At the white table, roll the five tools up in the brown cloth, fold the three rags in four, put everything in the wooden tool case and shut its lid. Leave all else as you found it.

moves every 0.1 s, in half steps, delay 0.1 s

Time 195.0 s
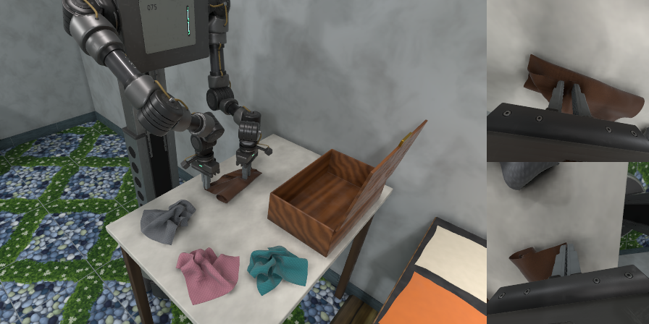C535 R469700490502600498423503564002e444597446 L509698508500600500455500411017e478639574

hold
hold
L499502502
L499502502500500500494
L500502500500500500494
L500502500500500500495
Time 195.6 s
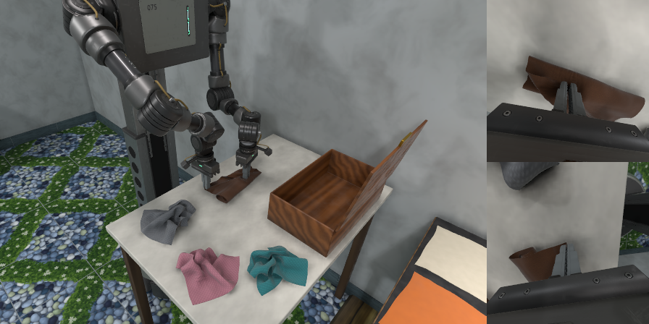C535 R469700490502600498423503564002e444597446 L509698508500600500455500411002e478639574

hold
hold
hold
hold
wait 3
L499494502500498500500
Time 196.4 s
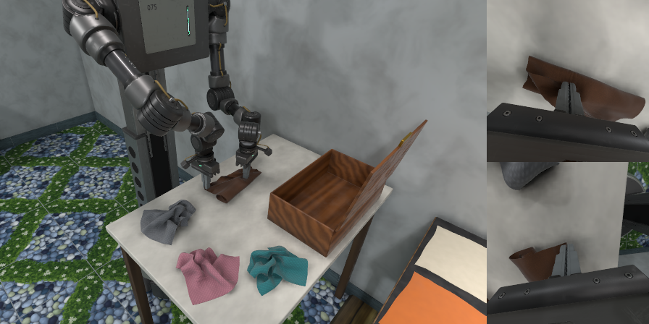C535 R469700490502600498423503564002e444597446 L509699508500600500455500411001e479639574

L499486504500496500500
L499480504500494500500
L499476504500494500500
L499478504498494499500
L499482504
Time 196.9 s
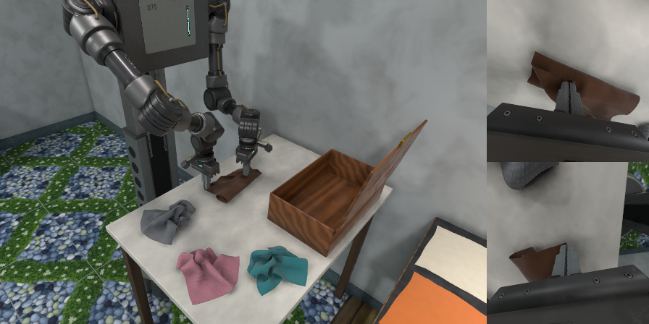C535 R469700490502600498423503564002e444597446 L509694508500600500458500409001e475639573

L499490504500496500500
hold
hold
hold
hold
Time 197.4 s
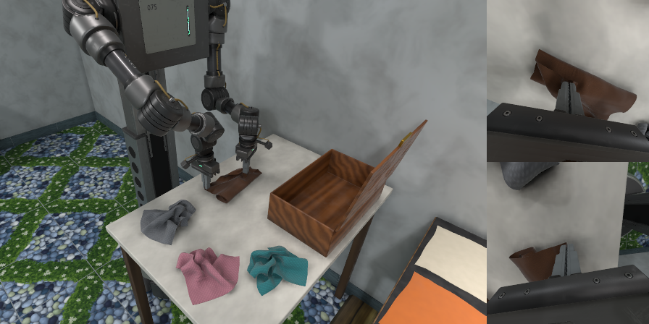C535 R469700490502600498423503564002e444597446 L509693509500600500460500408001e473639573

hold
L499494504500492500500
L497490510501484498500
L495486516500478500500
R499500502500498500500 L493484520500474500500
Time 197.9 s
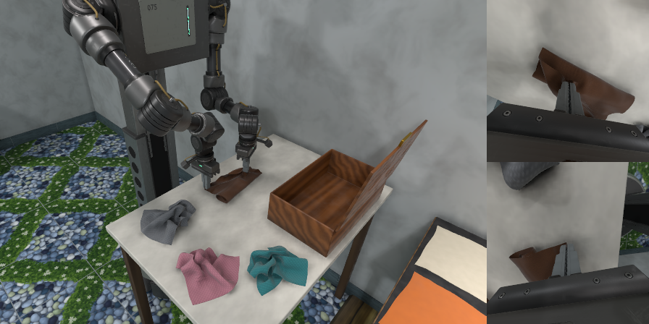C535 R469700490502600498423503564002e444597446 L509691510500600500466500406001e472639574

L493484522500472500500
L496484522501470498500
L495488524501470498500
R502500501 L494492521500468500500
R502500501500498500500 L493498522500468500500
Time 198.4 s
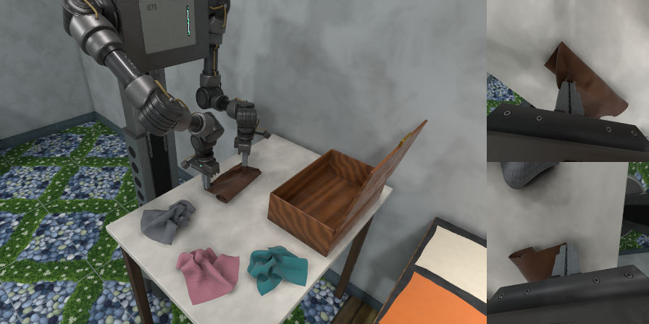C535 R469700491502600498423503563002e444597446 L507688515501600500490500400001e466640577

L495500524500466500500
L493502525500466500500
R499500502 L493504525500464500500
R499500502500498500500 L493508525500464500500
L493508525500464500500
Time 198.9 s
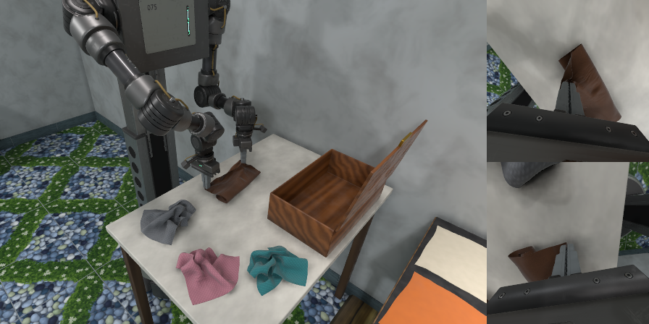C535 R469700491502600498422503563002e444597446 L506688521501600500519500402001e463640583

L493510525500464500500
R500500503500498500500 L495510524500466500500
L494510521500466500500
L495510519500466500500
L495514519500466500500
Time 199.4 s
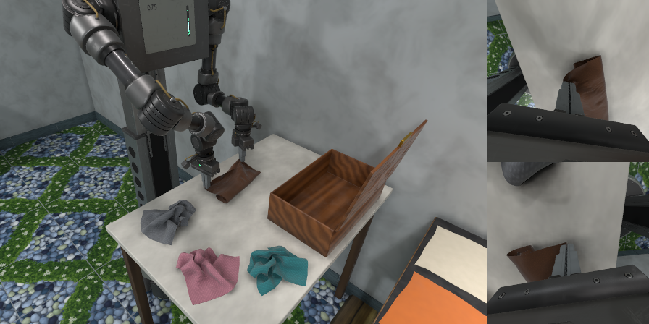C535 R469700491502600498421503562002e444597447 L504691527501600500548500412001e462640589

R499500502500498500500 L495518519500466500500
R498502503 L497522518500466500500
R496502505 L497526518500466500500
R496502505 L498528516500470500500
R496502505500498500500 L497526513500472500500
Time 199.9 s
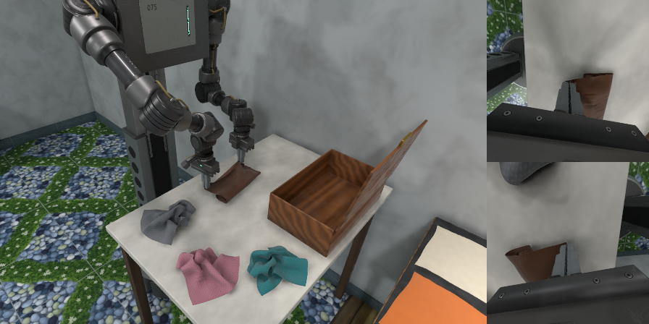C535 R469700492502600498421503561002e444597447 L503696531501600500571500429001e463640596

R495502504 L497522510500478500500
R496502502 L496518509500486500500
R496502502 L494514508500494500500
L494510505
R499502502
